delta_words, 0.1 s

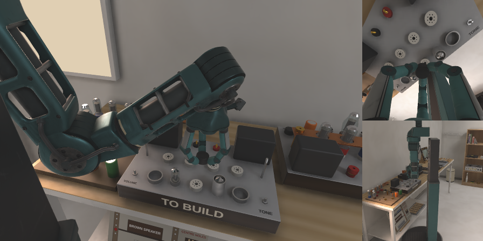R 61 345 401, 0 100 0, 0 0 -100, 24, tips 0 -20 151, 17 10 152, -18 10 152. Base. Camera 497, 1 52 85, 100 -2 0

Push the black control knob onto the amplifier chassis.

R right 53 down 1 near 18 ccw 1 close 15t500515493i479488488m521488488 B500500500
